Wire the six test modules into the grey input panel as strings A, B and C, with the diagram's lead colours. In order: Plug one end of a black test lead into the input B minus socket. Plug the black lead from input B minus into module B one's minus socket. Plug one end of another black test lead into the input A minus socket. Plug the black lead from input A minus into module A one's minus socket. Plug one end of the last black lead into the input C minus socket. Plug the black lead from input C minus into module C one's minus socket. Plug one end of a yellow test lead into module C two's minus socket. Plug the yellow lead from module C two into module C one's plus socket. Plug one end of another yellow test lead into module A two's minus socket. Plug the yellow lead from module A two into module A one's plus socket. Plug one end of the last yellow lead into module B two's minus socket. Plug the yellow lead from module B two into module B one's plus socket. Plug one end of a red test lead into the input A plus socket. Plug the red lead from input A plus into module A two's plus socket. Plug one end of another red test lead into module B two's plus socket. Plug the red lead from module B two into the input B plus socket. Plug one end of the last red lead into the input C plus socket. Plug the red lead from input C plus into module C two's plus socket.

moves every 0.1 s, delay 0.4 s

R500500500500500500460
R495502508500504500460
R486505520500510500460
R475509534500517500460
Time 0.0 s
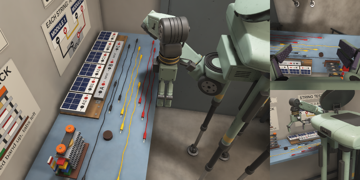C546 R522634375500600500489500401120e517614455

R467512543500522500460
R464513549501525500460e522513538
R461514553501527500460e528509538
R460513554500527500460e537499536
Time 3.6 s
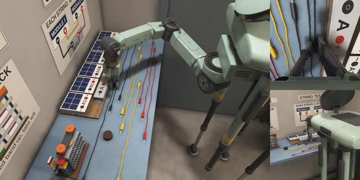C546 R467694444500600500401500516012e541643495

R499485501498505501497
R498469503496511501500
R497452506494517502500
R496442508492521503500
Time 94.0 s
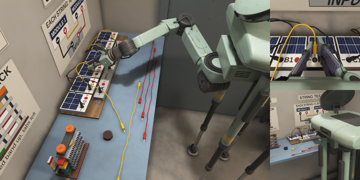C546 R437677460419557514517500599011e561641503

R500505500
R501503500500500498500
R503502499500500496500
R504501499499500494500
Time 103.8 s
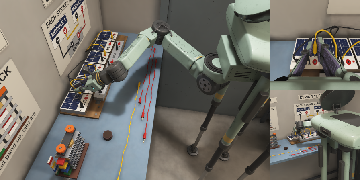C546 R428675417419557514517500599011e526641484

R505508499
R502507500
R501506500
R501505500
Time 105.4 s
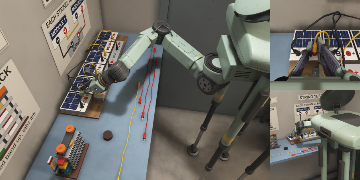C546 R434679416427567513517500599011e527641484

hold
hold
R501505500
R501510500
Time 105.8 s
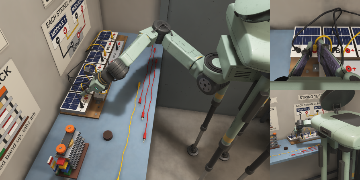C546 R435679416430571512517500599011e527640484

R501514500
R501514500
R500516500
R500516500
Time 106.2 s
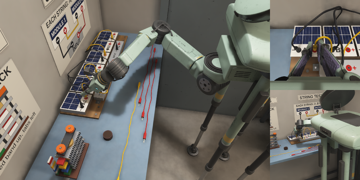C546 R435680416431571512517500599011e527641484

hold
hold
R500509501
R500505501
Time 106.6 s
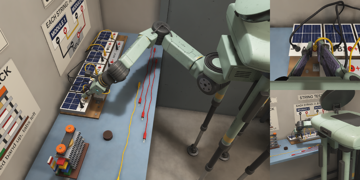C546 R435682416430570512517500599011e526642484

R500502501
R500500501500500498500
hold
hold
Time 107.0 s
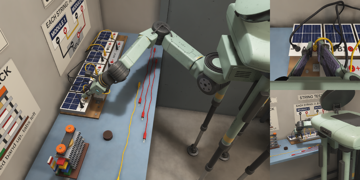C546 R435682416430571512517500599011e526642484

R500500501500500500510
R500500501500500500509
hold
hold
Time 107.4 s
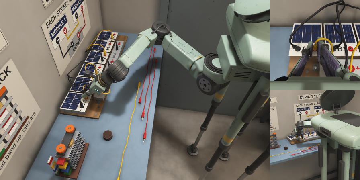C546 R435682416431572512517500599011e526642484

R505493498
R515480497500499499500e507485501
R522463496500498498500
R525448495500496497500
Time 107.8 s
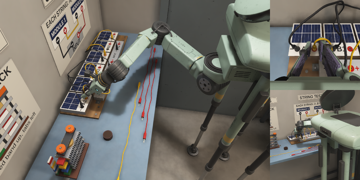C546 R435682416431572512517500599020e527642484

R528445499499490493500
R536451509499482489500
R544465518500475485500
R548483523502471484500
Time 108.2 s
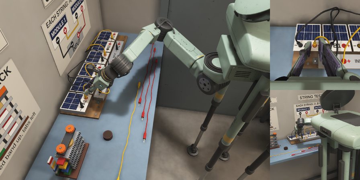C546 R442672415432573510515500599020e529637485

R550496525503468484500e527524522
R552503528504468484500e525526520
R551506529506468484500e520522515
R551509529508468485500e523508511
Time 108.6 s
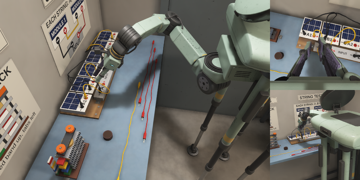C546 R459654420447584492483499599020e543633493

R549514527510467486500e532491509
R544519525511468487500e537479506
R540527523512468489500e531482503
R533536520512468490500e524493504
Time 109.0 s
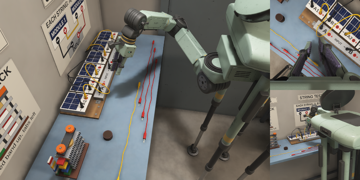C546 R477656431469593481446499584020e550641499

R524541514511471493500e515498503
R516543510509474495500e506507503
R510538506507480497500e500512503
R505532503505486498500
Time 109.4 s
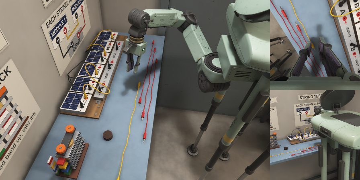C546 R494665441491599488415499553020e564636502

R501520501503491499500
R500509500
R500502500
hold
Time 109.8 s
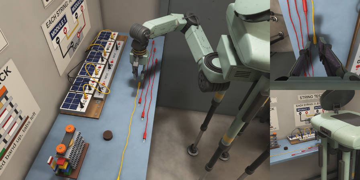C546 R501681445499600498402500522020e567639504

hold
R499507498
R499514495
R499519494500499500500
R499519495
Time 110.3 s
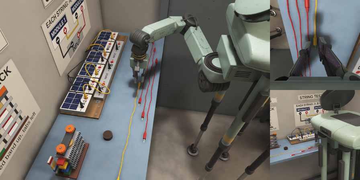C546 R501685445500600500401500516020e566641504

R500515497
R500510499
R500505500
R500502500500500500488
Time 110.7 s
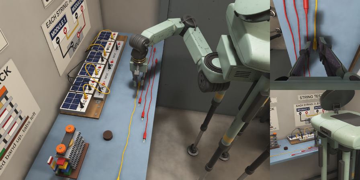C546 R500691443500600500401500516020e565643505

hold
hold
hold
hold
